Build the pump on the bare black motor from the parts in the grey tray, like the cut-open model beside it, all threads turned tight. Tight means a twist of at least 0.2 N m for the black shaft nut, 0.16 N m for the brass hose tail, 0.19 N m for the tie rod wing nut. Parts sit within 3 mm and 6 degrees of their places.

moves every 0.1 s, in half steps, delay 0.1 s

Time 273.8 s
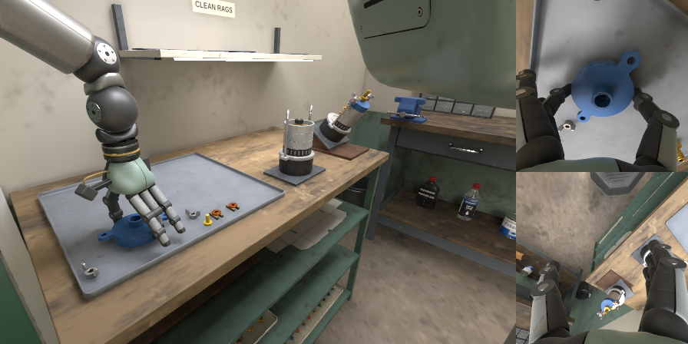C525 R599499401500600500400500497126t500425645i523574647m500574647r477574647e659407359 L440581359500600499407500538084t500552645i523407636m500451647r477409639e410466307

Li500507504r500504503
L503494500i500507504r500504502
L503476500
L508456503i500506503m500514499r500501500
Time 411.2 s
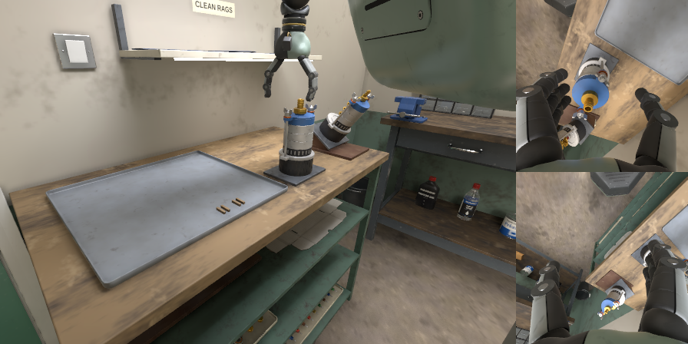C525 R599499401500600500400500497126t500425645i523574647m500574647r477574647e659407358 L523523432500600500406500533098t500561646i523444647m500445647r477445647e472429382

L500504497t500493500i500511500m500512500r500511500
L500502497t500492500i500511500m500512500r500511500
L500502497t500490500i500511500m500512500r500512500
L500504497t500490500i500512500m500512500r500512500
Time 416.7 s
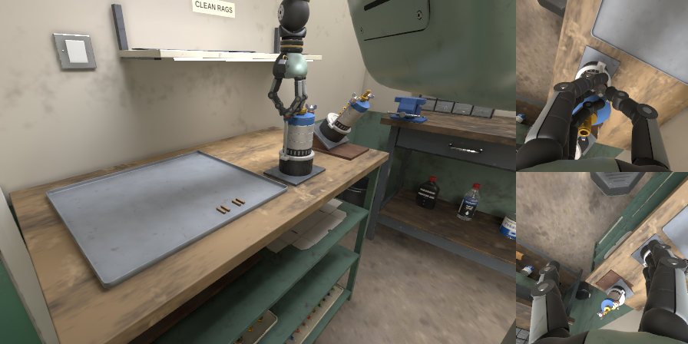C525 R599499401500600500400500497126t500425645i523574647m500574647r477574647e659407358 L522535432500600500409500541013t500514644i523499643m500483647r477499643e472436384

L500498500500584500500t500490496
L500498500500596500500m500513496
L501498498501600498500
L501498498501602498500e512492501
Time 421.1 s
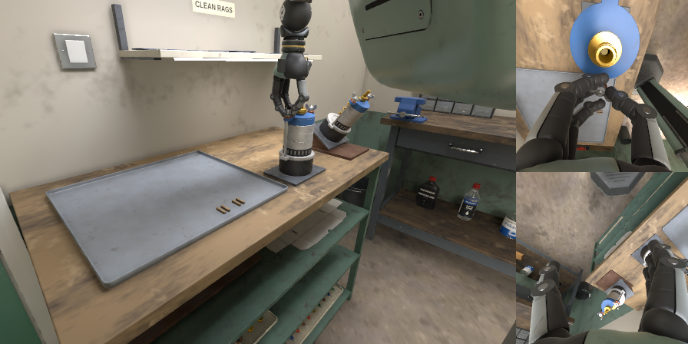C525 R599499401500600500400500497126t500425645i523574647m500574647r477574647e659407358 L523535431500600500574500432013t500513644i523500643m500483647r477500643e477428382

L498498496501512498500
L498498496500514500500t500492497m500514495
L498498496500514500500
L498498496500514500500
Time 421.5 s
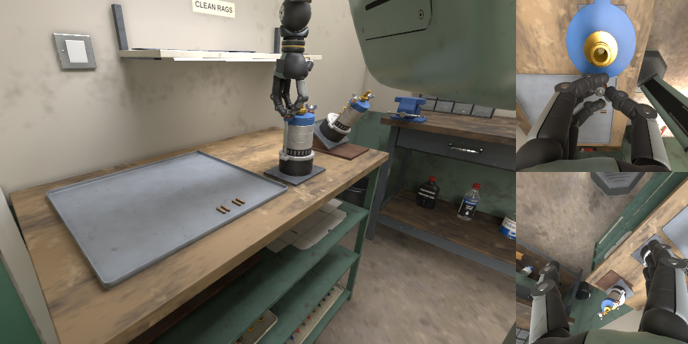C525 R599499401500600500400500497126t500425645i523574647m500574647r477574647e659407358 L523535431500600500568500427013t500513644i523500643m500483647r477500643e477428382

L498498496500514500500
L498498496500512500500
L498498496500514500500
L498498496501514498500
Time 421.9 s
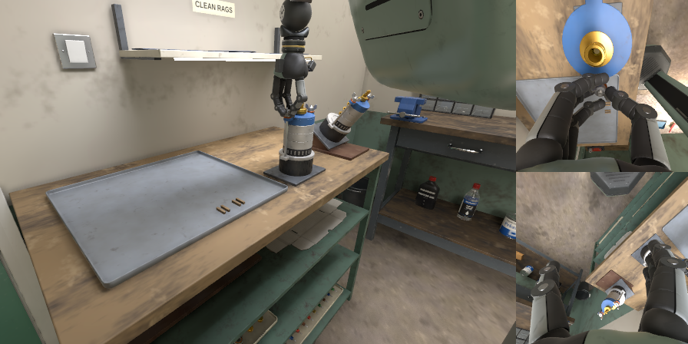C525 R599499401500600500400500497126t500425645i523574647m500574647r477574647e659407358 L523535431500600500562500422013t500514644i523500643m500483647r477500643e477427382

hold
hold
L498498496500500500500
Lt500488495m500512497
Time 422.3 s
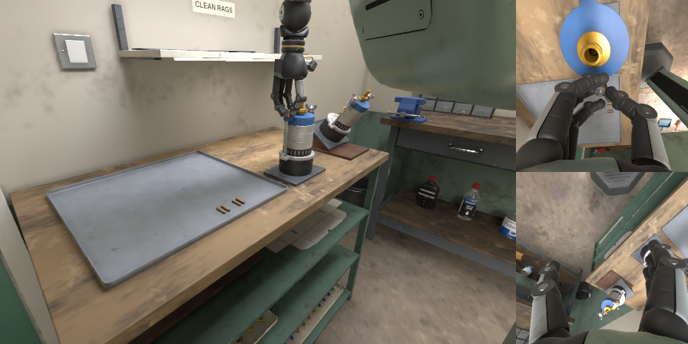C525 R599499401500600500400500497126t500425645i523574647m500574647r477574647e659407358 L523535431500600500558500419013t500514644i523500643m500483647r477500643e477427382

hold
hold
hold
L498498499500508500500
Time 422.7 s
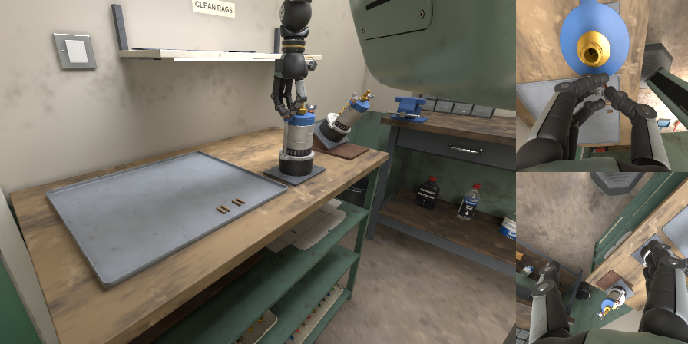C525 R599499401500600500400500497126t500425645i523574647m500574647r477574647e659407358 L523535431500600500559500419013t500513644i523500643m500482648r477500643e477427382

L498498499500514500500
hold
hold
Lt500491496m500510497r500501500
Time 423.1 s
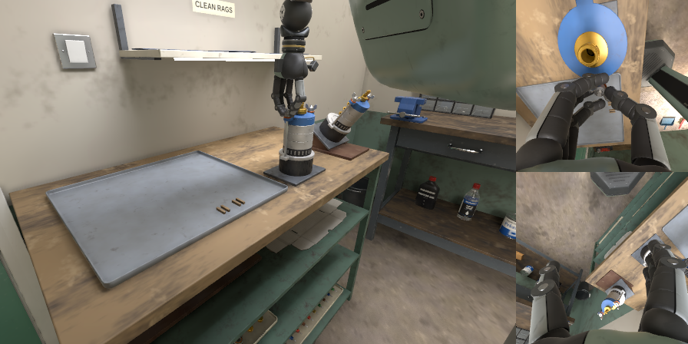C525 R599499401500600500400500497126t500425645i523574647m500574647r477574647e659407358 L523535431500600500555500417013t500513644i523500643m500482648r477500643e478426382

L498498499498500499500t500497499m500503499r500501500
L498498499498498499500t500501500m500499500r500499500
L498498499501498498500i500499500
Lt500501500i500498500m500499500r500498500
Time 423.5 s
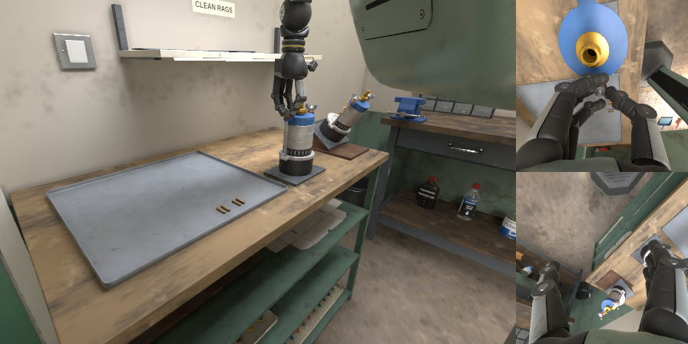C525 R599499401500600500400500497126t500425645i523574647m500574647r477574647e659407358 L523535431500600500557500418015t500514644i523500643m500481648r477500643e478427382

L500498497500506500500m500498500r500498500
L500494497500508500500t500503500i500496501m500496500r500496501
L500488497500506500500t500508500i500489502m500493500r500489502
L500474497t500512500i500483503m500492499r500483503
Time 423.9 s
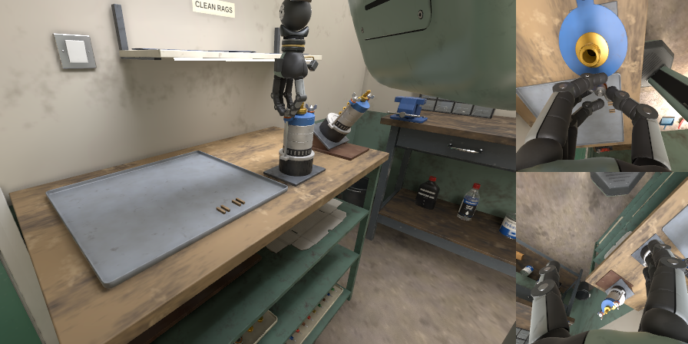C525 R599499401500600500400500497126t500425645i523574647m500574647r477574647e659407358 L523535431500600500555500417021t500516645i523498644m500478648r477497644e478426382

L500464497500496500500t500512500i500484502m500494498r500484502
L497470498500462500500t500507500i500489502m500499499
L497482498500426500500t500501501i500494501m500503500r500494501
L498492499500408500500t500497500m500505500
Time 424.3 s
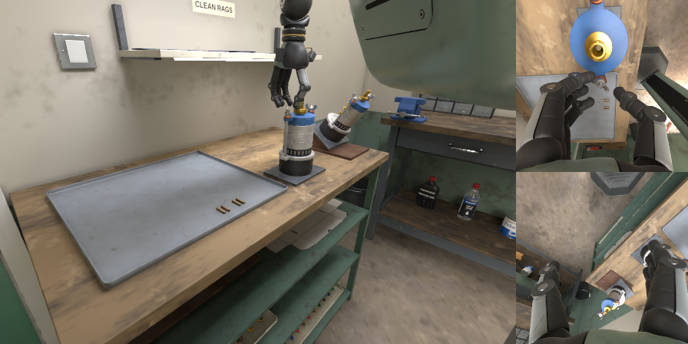C525 R599499401500600500400500497126t500425645i523574647m500574647r477574647e659407358 L523529431500600500570500429037t500527645i523481646m500472647r477481646e477424380

L498498499500400500500t500496500i500498500m500505500
L497498498502396501500m500504500r500499500
L498498496502398501500
L498498496500398500500
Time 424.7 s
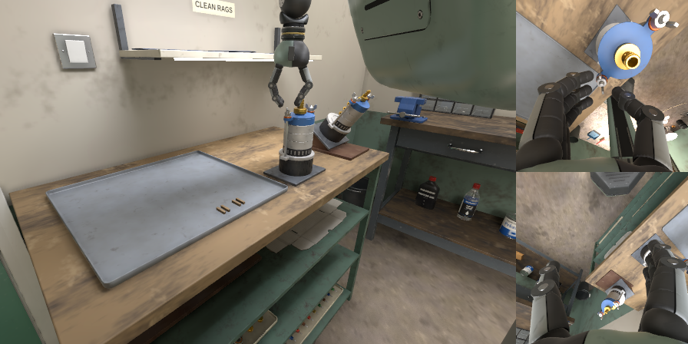C525 R599499402500600500400500497126t500425645i523574647m500574647r477574647e659407358 L523528432500600500600500496029t500524645i523479647m500477647r477479647e473429382

L498500496500396500500
L500500497500398500500e500518507
L500498497500398500500e508502503
L498498499499396502500
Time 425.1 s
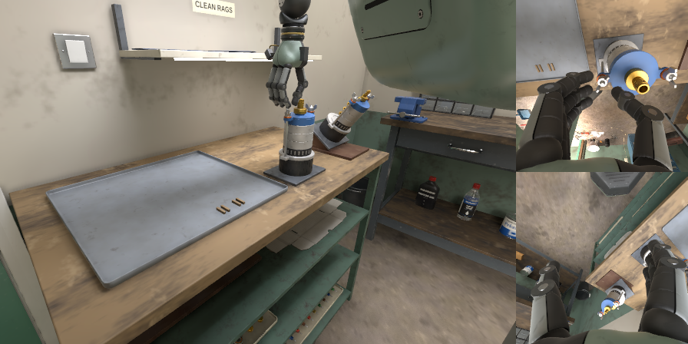C525 R599499401500600500400500497126t500425645i523574647m500574647r477574647e659407358 L523528432501600500574500567028t500524645i523479647m500478647r477479647e471433383

L500498497499396502500e507506505
L500498497502398501500e508498503
L500498497502398501500e509494501
L500500497500400500500e506500502
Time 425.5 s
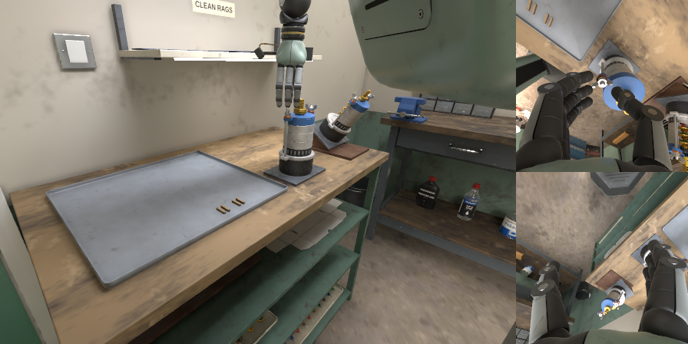C525 R599499401500600500400500497126t500425645i523574647m500574647r477574647e659407358 L522528432500600500506500600028t500524645i523479647m500478647r477479647e471433383

L500498497500404500500
L498498499500418500500e503502502
L498500499500442500500
L501498498502468501500
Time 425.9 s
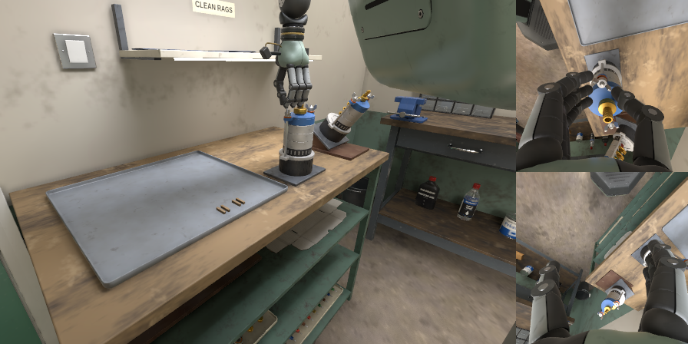C525 R599499401500600500400500497126t500425645i523574647m500574647r477574647e659407358 L522528432500600500444500583028t500524645i523479647m500478647r477479647e471433383

hold
L500498497500498500500
hold
L500500497
L500512497500490500500
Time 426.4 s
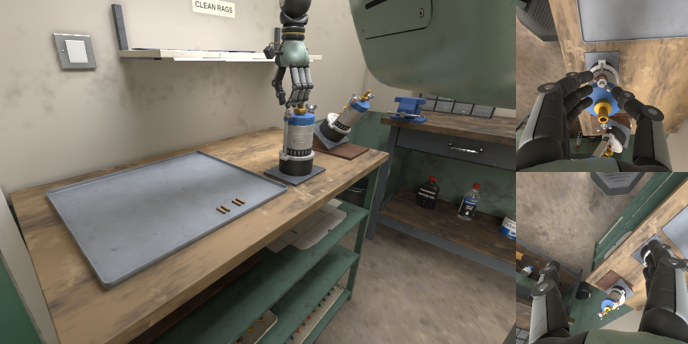C525 R599499401500600500400500497126t500425645i523574647m500574647r477574647e659407358 L523528432500600500436500577028t500524645i523479647m500478647r477479647e471434383

L501524496500480500500
L500528497501486498500e505514506
L500526497e504512505
L498516496
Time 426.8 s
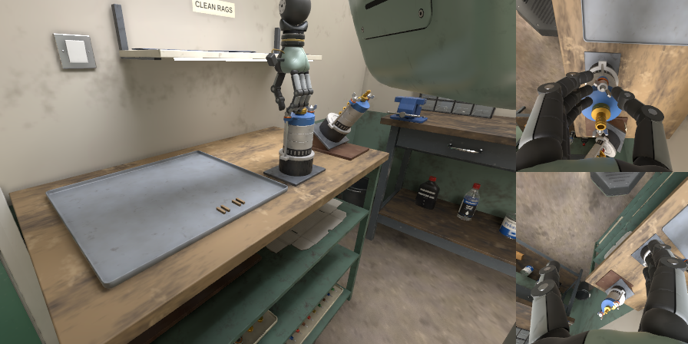C525 R599499401500600500400500497126t500425645i523574647m500574647r477574647e659407358 L523533432500600500429500571028t500524645i523479647m500478647r477479647e471436384

L500504497500500500500
hold
hold
L500498497t500498500i500502500m500502500r500502500
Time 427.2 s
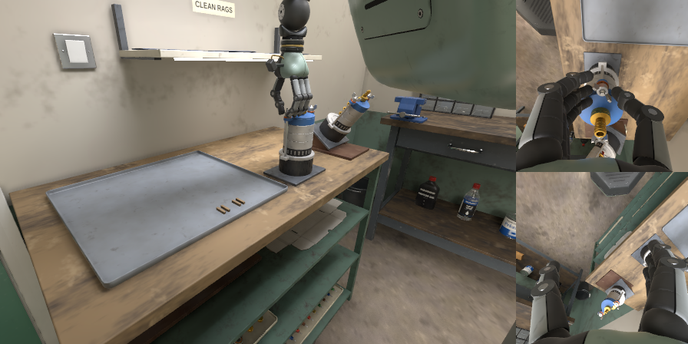C525 R599499401500600500400500497126t500425645i523574647m500574647r477574647e659407358 L523535432500600500429500571028t500524645i523479647m500478647r477479647e471437384

Lt500495500i500505500m500505500r500505500
Lm500505500
Lt500495500i500505500m500505500r500505500
Lt500495500i500505500m500505500r500505500
Lt500495500i500505500m500505500r500505500
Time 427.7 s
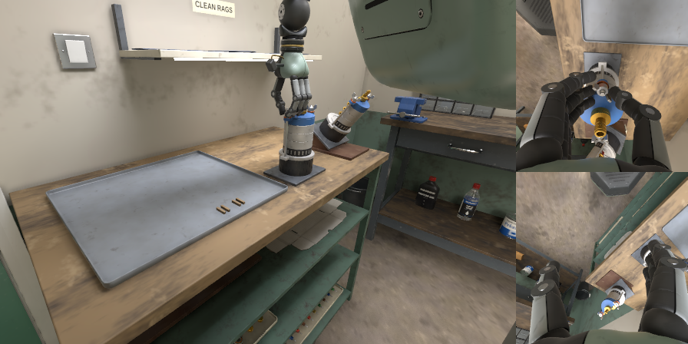C525 R599499401500600500400500497126t500425645i523574647m500574647r477574647e659407358 L523535432500600500429500571019t500519645i523483647m500483647r477483647e471437384

Lt500501500i500505500m500506500r500505500
Lt500501500i500505500m500501500r500505500
Li500505500m500500499r500505500
Li500505500r500505500
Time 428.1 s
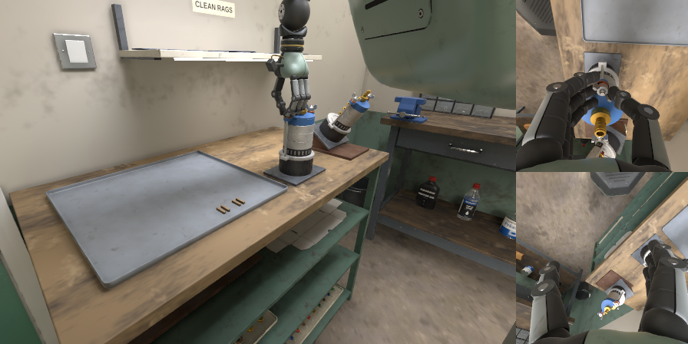C525 R599499401500600500400500497126t500425645i523574647m500574647r477574647e659407358 L523535432500600500429500571016t500519645i523489647m500485648r477489647e471437384

Li500505500r500505500
Lt500497499i500501499m500503499r500501499
Lt500491497i500502498m500506498r500503498
Lt500486494i500504497m500509497r500505497
